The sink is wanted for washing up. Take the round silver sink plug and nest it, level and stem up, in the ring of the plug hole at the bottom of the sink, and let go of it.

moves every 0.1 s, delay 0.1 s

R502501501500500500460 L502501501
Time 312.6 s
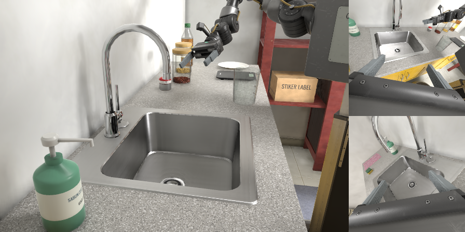C522 R517557510443541429430522568110e575485604 L602537397433547558566501575110e698536337

R500504500500500501460
R495509498500499502460
R486517495499498503460
R475526492500497504460 L501500500
R465532490501496504473
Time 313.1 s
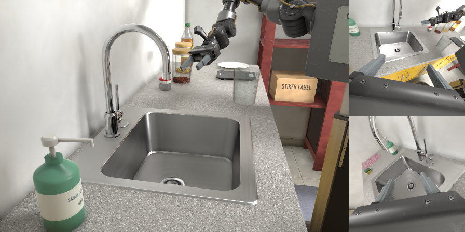C522 R511563508443539427428519567053e568493603 L602537397433547558566501575110e698536337

R459534488503496503500
R456532489505495502500
R454529490507494501500
R451527491510493500500
R451525492513493499500
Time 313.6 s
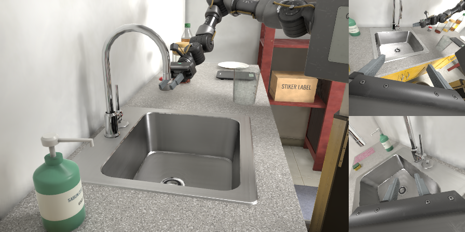C522 R488579502450544426421511560041e552508596 L602537397433547558566501575110e698536337

R450523494515492497500
R451521495516492495500
R454519496517492495500
R459518496518493494500
R468516495516494494500
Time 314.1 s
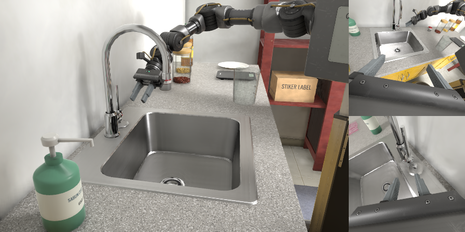C522 R462589499464567435413502550041e538523583 L602537397433547558566501575110e698536337

R477514493514494495500
R487512494511495496500 L502500501
R494508495507497498500
R499505498504499499500
hold
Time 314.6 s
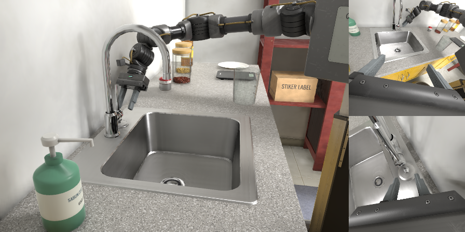C522 R455594496473578444410501544041e529530568 L601537397433547558566501575110e698536337

hold
hold
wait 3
R503500501
R504501501
hold
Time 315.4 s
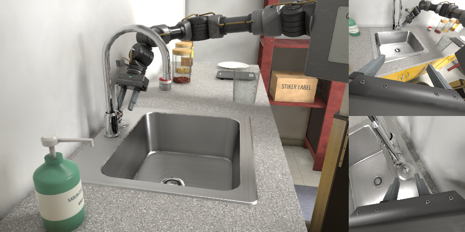C522 R455594496473579444410500544041e529530568 L602537397433547558566501575110e698536337

R503500500
hold
hold
R501503498
R499507495
R496512489
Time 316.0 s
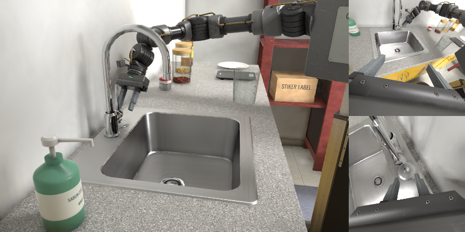C522 R455596495473579444410500544041e529531567 L602537397433547558566501575110e698536337

R494515486
R495515485
R496512488
R498508492
R499505495
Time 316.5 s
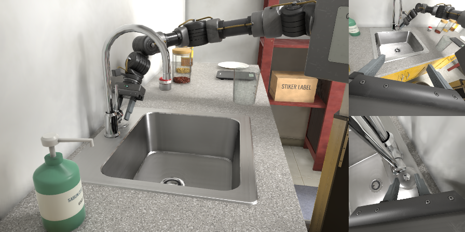C522 R451602489474579444410501544041e526535559 L602537397433547558566501575110e698536337

hold
hold
hold
R503500500500500500460
hold
hold
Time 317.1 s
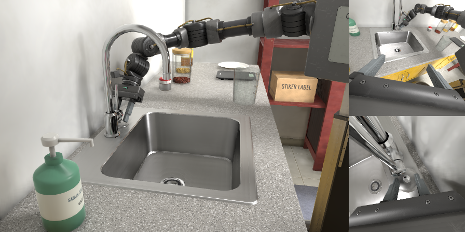C522 R451603488473579444410501544031e525535558 L602537397433547558566501575110e698536337

hold
hold
hold
R505497504
R510493508500501501500
R522487513500503501500
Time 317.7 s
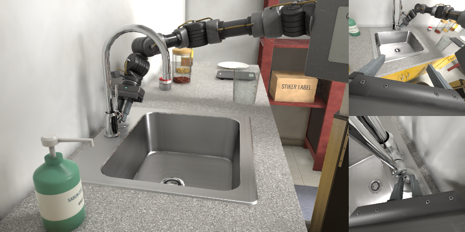C522 R452602489473579445410500544019e526534561 L601537397433547558566501575110e698536337

R535484514500504500500
R546487508500507500500
R552493499500511499500
R552502488500514499500
R549507481500516500500
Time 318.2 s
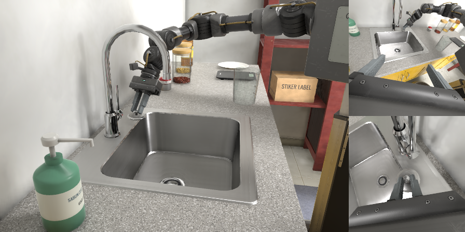C522 R471596492466579449417500556019e535527577 L602537398433547558566501575110e698536337

R544513475500518500500e491512484
R538516472500519500500
R531519471500519500500
R526522470500519500500
R521526469500520500500
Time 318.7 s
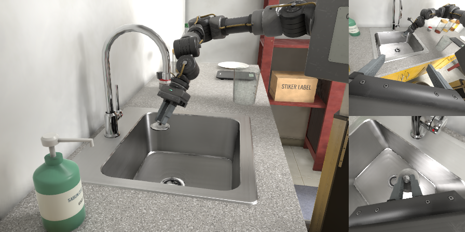C522 R490604479452579462439500579019e529536566 L602537397433547558566501575110e698536337

R518529468500520500500
R515535469500519500500
R512539470500518501500
R508544475500516501500
R505546480500514501500
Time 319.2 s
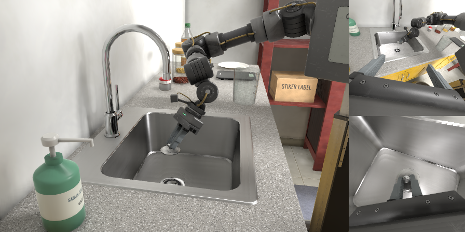C522 R498621463442579479467500594019e526555538 L602537397433547558566501575110e698536337

R504543488500510500500
R503535494500506500500
R501524498
R501515500
R501507501
